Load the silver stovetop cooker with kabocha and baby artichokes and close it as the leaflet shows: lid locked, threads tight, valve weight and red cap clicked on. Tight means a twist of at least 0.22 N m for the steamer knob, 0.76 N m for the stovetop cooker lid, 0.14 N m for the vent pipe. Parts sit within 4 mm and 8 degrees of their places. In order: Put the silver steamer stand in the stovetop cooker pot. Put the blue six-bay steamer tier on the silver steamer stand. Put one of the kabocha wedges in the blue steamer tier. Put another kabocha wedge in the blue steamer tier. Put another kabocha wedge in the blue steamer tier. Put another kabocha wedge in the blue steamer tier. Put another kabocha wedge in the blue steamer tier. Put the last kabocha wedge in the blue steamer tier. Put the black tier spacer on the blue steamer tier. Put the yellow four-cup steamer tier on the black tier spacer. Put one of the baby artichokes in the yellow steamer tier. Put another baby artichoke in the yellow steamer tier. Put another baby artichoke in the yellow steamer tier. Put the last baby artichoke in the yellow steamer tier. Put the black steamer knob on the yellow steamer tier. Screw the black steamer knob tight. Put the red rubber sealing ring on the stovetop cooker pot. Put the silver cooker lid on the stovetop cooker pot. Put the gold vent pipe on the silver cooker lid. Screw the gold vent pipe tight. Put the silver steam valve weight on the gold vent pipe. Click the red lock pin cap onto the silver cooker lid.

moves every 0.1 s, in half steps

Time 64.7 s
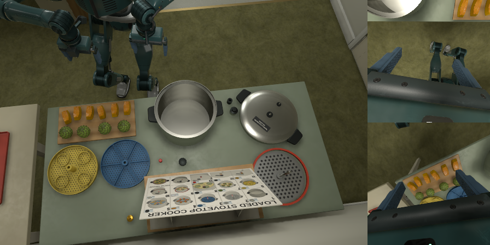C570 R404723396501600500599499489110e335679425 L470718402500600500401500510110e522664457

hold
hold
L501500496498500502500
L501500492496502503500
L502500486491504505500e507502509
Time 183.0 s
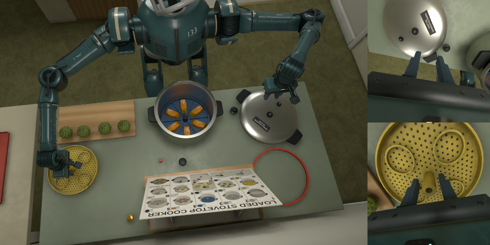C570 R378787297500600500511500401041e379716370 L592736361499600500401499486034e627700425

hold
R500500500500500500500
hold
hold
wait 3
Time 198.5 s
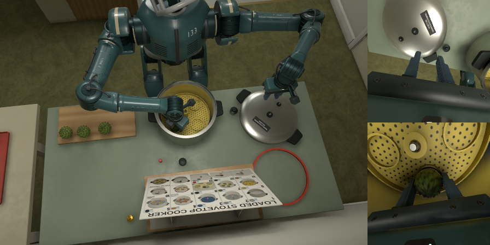C570 R495771342500600500578500437055e421702346 L592736361499600500401499486034e627700425

hold
hold
hold
hold
hold
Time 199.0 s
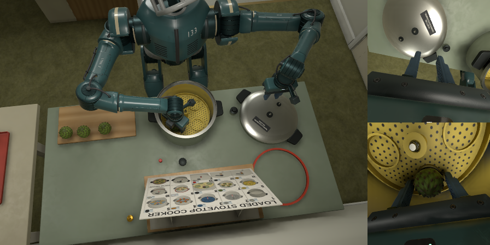C570 R495771342500600500578500437068e421702346 L592736361499600500401499486034e627700425

R500478500
R500452500
R500424500
R500406500
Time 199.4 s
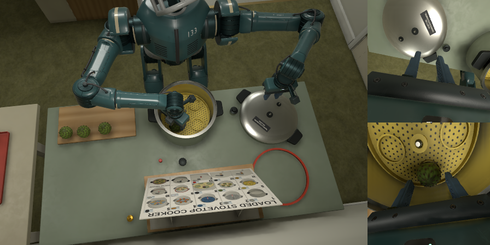C570 R495760342500600500578500438068e421698347 L592736361499600500401499486034e627700425

R498398500500502500500
R492400501500502500503
R470418500500506500500
R445442501500510500500
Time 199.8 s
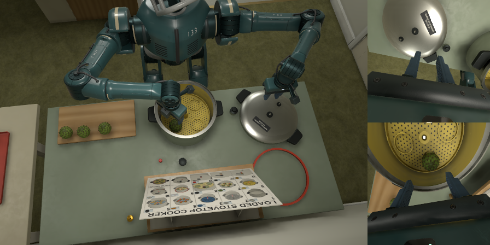C570 R490740342500600499576499435071e417689350 L592736361499600500401499486034e627700425

R411476502502520500500e419490531
R387504503502530500500e397506543
R375528501500536500500e386522553
R375542501500538500500
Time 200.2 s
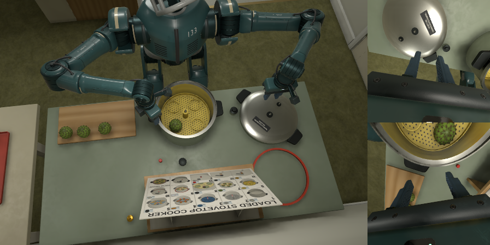C570 R467742343501600499560499420071e397690359 L592736361499600500401499486034e627700425

R376550504502540500500
R376556504502540502500
R378560504500538502500
R381562502500538500500
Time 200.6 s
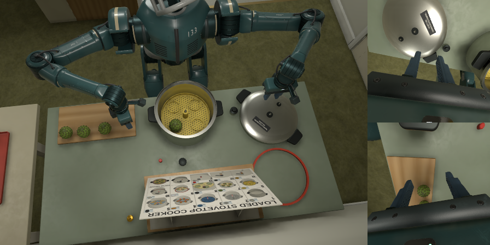C570 R441754343501600500535500406071e376700375 L592736361499600500401499486034e627700425

R383562502500538500500
R387560501500534502500
R403552503500524502500
R421544501500514500500
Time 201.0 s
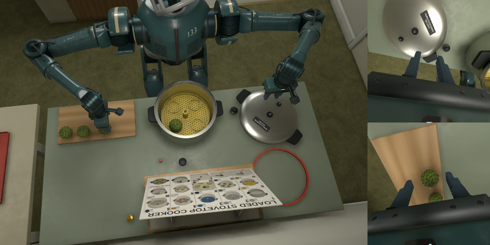C570 R418766344501600500513500401071e364708394 L592736361499600500401499486034e627700425

R441532500500508500500
R462522501
R482510500
hold
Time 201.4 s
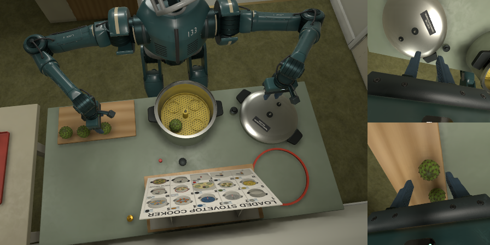C570 R411770344501600500511500401071e362710401 L592736361499600500401499486034e627700425

hold
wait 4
R502500500
hold
hold
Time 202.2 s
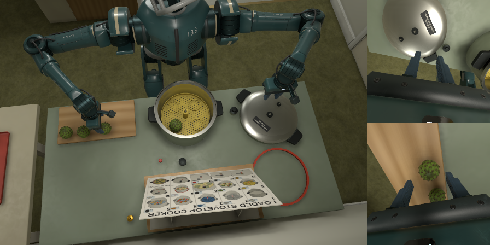C570 R411770344501600500511500401071e362710401 L592736361499600500401499486034e627700425

hold
R498522498
R498544498
R500554498
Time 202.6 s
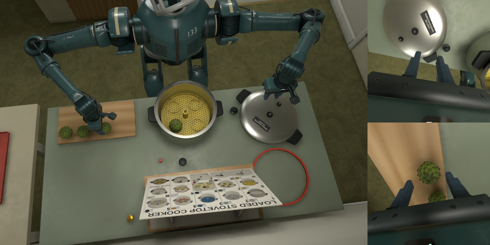C570 R411776344501600500511500401071e362711400 L592736361499600500401499486034e627700425

R500552498
R500544500
R500532500
R500524500
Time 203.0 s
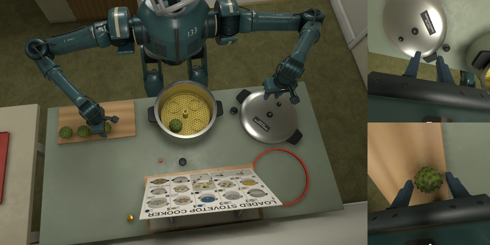C570 R411785343501600500511500401071e363712398 L592736361499600500401499486034e627700425

R500518500
R500512500
R500508500
hold
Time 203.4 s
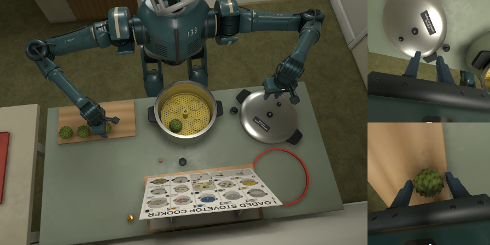C570 R411787343501600500511500401071e363713398 L592736361499600500401499486034e627700425

R500502500
R500500500500500500474
hold
hold
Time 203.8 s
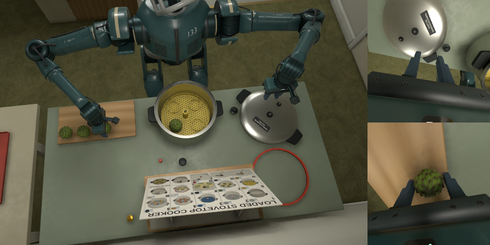C570 R411787343501600500511500401059e363713398 L592736361499600500401499486034e627700425

hold
hold
hold
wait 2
R500476500
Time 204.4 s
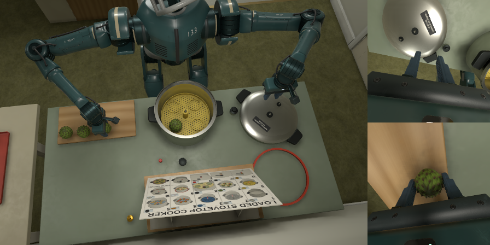C570 R411787344501600500511500401055e363713398 L592736361499600500401499486034e627700425

R502448500
R516416502500498502500
R533398509500494502500e503478492 Le500500502
R562392516500488500500
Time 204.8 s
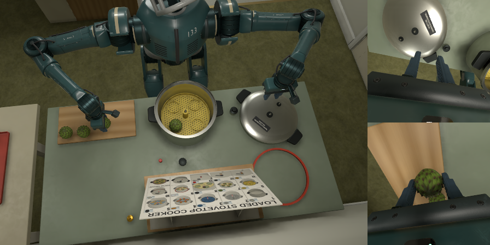C570 R416769345500600499514499401055e363710398 L592736361499600500401499486034e627700425

R588402522502480500500
R607416527502474500500
R619426528502470500500
R625434531500470500500e565440406
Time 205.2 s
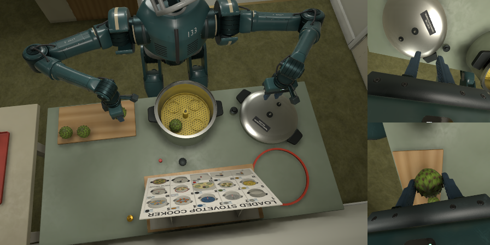C570 R439751350500600500533500406055e369702384 L592736361499600500401499486034e627700425

R627442531500468498500
R629448532502468498500
R633454532502470498500
R635458532500470498500e621442426
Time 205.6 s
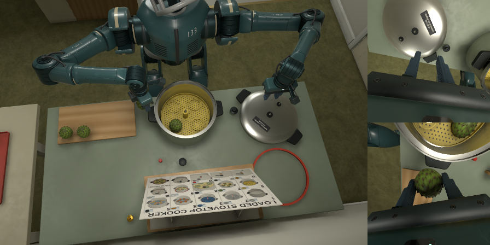C570 R466740357499600500553500415055e389690365 L592736361499600500401499486034e627700425

R637462533500470498500e630446437
R637468533500470498500e638458448
R639478535500468498500e643470459
R639492535500472498500e643478473
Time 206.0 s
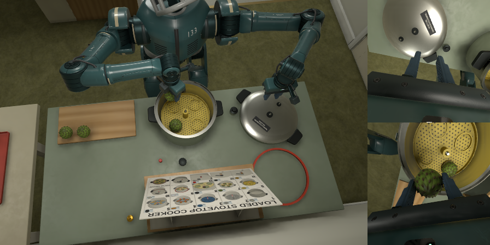C570 R495734364499600500571501429055e417680353 L592736361499600500401499486034e627700425

R635506532500476498500e640490483
R610530525500484498500e614506489
R580554517500490498500e584522491
R543574508e548534488
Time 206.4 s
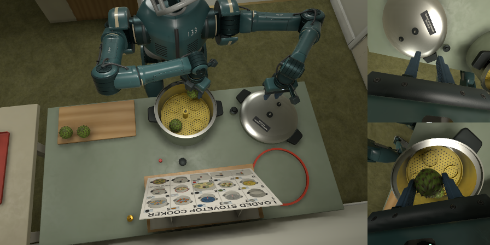C570 R515742369499600500578501437055e442680351 L592736361499600500401499486034e627700425

R518582502e524538487
R504570501e510532489
R502548500e505522493
R500524500e503510496
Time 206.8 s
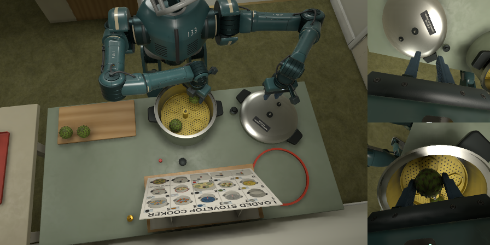C570 R516755369500600500578500437055e445687348 L592736361499600500401499486034e627700425

hold
R500500500
hold
R500502500
R502516500
R504536501500500498500
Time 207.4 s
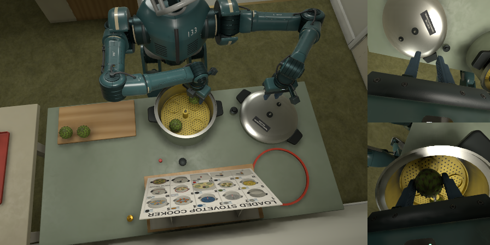C570 R516756369500600500578500437055e446688348 L592736361499600500401499486034e627700425

R504554499
R500560500
R500550500
R500536500
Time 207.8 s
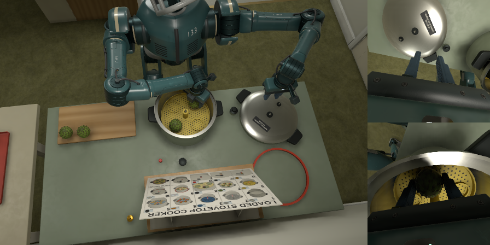C570 R517768369500600500578500437055e447694347 L592736361499600500401499486034e627700425

R500522500
R500512500
R500504500
R500502500500500500513
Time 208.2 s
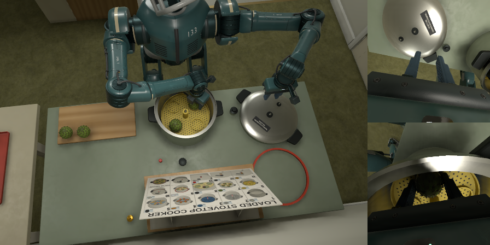C570 R517771369501600500577500437055e448696346 L592736361499600500401499486034e627700425

hold
hold
hold
hold
hold
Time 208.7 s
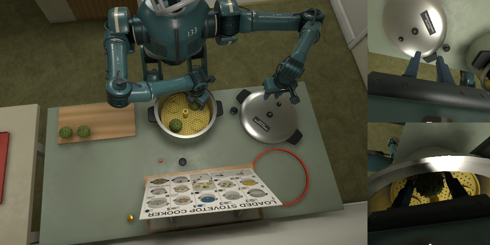C570 R517771369501600500577500437068e448696346 L592736361499600500401499486034e627700425

R500478500
R500452500
R500424500
R500406500
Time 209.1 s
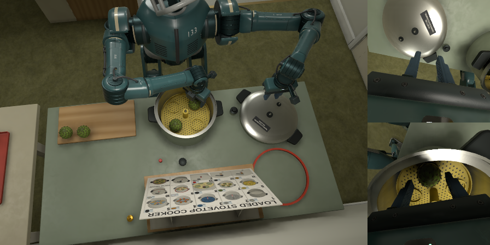C570 R517759369501600500578499437068e446691347 L592736361499600500401499486034e627700425

R498398500
R488402498500502500503e478448517
R463420491502506500500
R434442483502514500500
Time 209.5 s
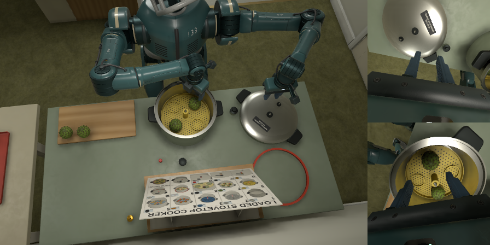C570 R511740368501600501575500434071e440681350 L592736361499600500401499486034e627700425

R402470477500528500500
R381492472500540502500
R369510470500552502500
R367520470500560502500e363516540
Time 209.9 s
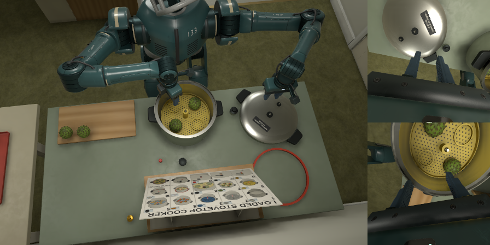C570 R486739362501600500551499414071e415681353 L592736361499600500401499486034e627700425

R367528470500562502500e366522553
R369532470502564502500e373534562
R371534468502564502500e379544571
R371536468500562502500e388550582
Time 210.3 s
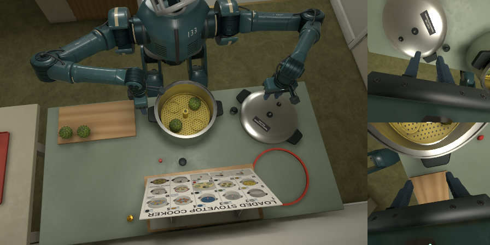C570 R459746356501600500508500400071e387688366 L592736361499600500401499486034e627700425

R371540470500562502500e401554590
R373542471500564502500e415554593
R373542469500564502500
R373542469500564502500
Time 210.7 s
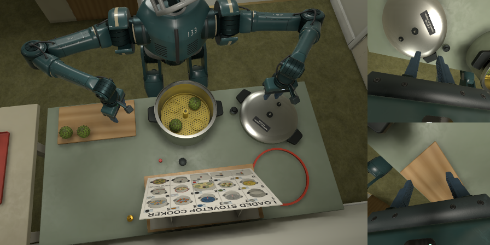C570 R432754350501600500463501407071e369700386 L592736361499600500401499486034e627700425

R371546470500562502500
R371548470500562502500
R373546471500556502500
R377544469500546502500
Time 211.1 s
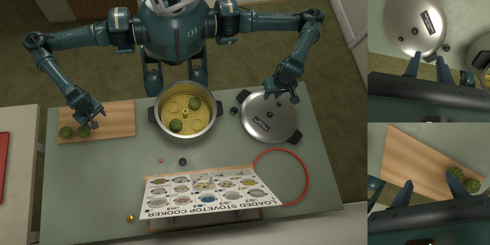C570 R405763344502600500428501431071e361710403 L592736361499600500401499486034e627700425

R391540473500532502500
R410534478500518502500
R436524483
R459516490500502502500
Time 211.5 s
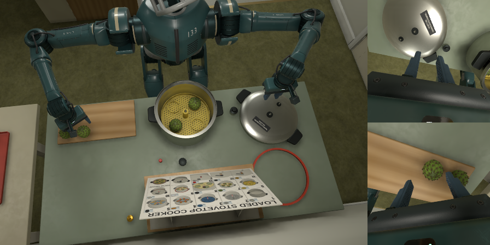C570 R389770340501600500420501440071e360712409 L592736361499600500401499486034e627700425

R478508495
hold
hold
hold
R500522498
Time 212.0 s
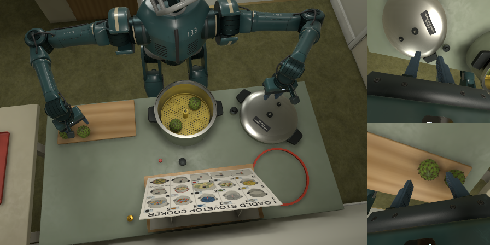C570 R387770340501600500420501440071e360712410 L592736361499600500401499486034e627700425

R500544498500500502500
R498556498
R498552500
R500542500
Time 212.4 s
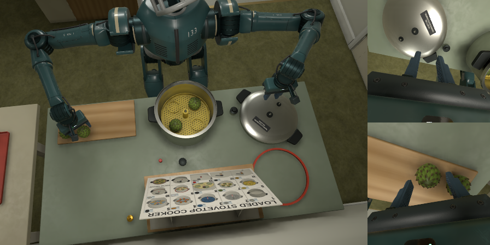C570 R387780339500600500420500440071e360713408 L592736361499600500401499486034e627700425

R502532500
R500524500
R500518500
R500514500
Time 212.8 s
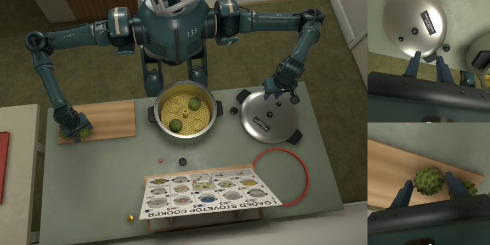C570 R387786339500600500420500440071e361713407 L592736361499600500401499486034e627700425

R500510500
hold
hold
R500500500500500500474
